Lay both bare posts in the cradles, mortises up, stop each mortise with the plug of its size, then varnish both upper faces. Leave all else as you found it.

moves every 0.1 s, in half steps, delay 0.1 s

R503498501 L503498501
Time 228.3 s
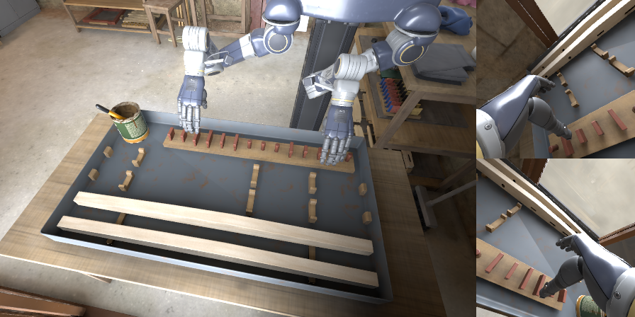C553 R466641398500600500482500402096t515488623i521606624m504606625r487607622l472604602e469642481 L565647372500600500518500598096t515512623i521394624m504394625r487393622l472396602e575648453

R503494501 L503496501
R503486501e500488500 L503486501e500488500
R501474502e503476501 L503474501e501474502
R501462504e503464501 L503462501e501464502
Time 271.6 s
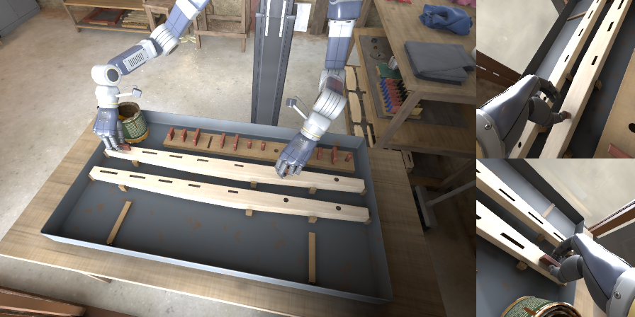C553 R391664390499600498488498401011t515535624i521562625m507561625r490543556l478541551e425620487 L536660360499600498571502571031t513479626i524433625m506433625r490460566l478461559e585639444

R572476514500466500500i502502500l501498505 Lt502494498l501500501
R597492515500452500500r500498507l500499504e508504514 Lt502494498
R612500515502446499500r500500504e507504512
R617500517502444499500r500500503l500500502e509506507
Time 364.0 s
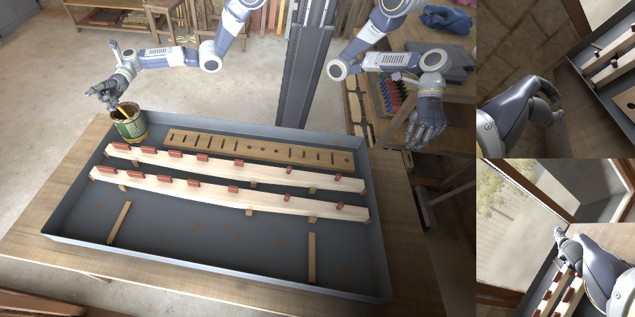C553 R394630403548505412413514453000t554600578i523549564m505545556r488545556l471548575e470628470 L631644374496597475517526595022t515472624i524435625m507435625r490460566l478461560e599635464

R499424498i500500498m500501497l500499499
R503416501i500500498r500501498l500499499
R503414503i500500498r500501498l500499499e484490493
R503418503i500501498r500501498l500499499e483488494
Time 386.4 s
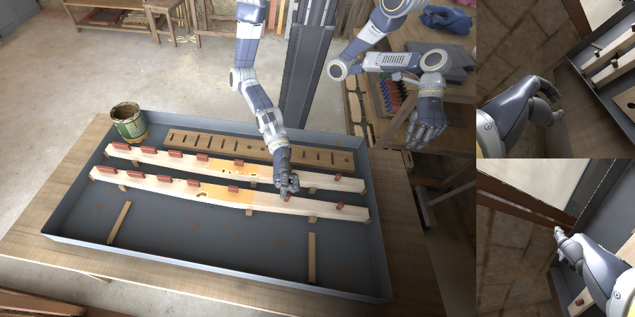C553 R545632324578498437443542429000t554600578i523547557m505544553r488541546l472540560e501640449 L632644374496597475517526595022t515472624i524435625m507435625r490460566l478461560e599635464

R589500492496494500500
R589500490497496497500l500500499e521494461
R589500490497496497500e525492460
R587498491497496499500e533490463
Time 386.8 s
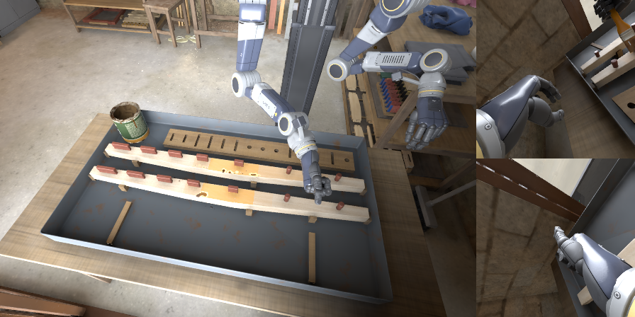C553 R565632322581498441447541426000t554600578i523547557m505544553r488541546l472540560e505638440 L632644374496597475517526595022t515472624i524435625m507435625r490460566l478461560e598635464

R588498493497496499500e540488465
R588500493497496497500l500500498e541486464
R587498491497496497500e550486469
R586500493497496499500e566486482
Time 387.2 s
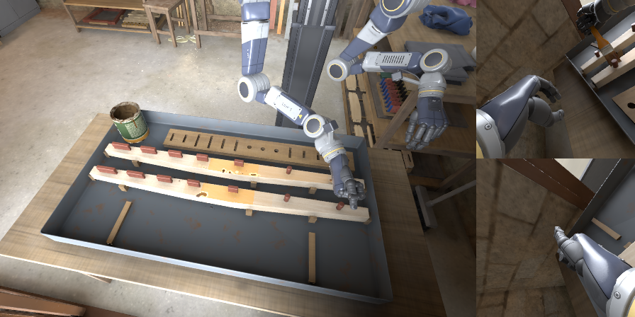C553 R587632319583498445450541424000t554600578i523547557m505544553r488541546l472540559e515634428 L632644374496597475517526595022t515472624i524435625m507435625r490460566l478461560e598635464

R584500494497498497500e574484492
R565498495497498497500e566484497
R544498497e548490502
R520498501497500499500e527496504
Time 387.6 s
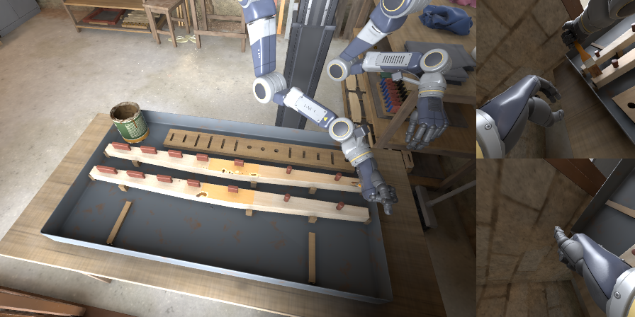C553 R602632317585498447453542422000t554600578i523547557m505544553r488541546l472540559e526632427 L632644374496597475517526595022t515472624i524435625m507435625r490460566l478461560e598635464

Re510500504
R496498501
hold
hold
